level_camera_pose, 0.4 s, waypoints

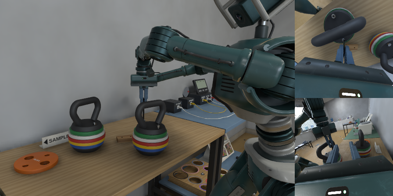R -45 148 1090, -36 1 -93, -93 0 36, 34. L -11 203 913, 2 100 -2, -99 2 -11, 6. Base. Camera 412, 1 20 98, 100 -3 0
R489537522464501407407500536034 L497551478502600498401502489006 B500500500

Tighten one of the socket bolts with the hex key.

L497551478502600498453499412000
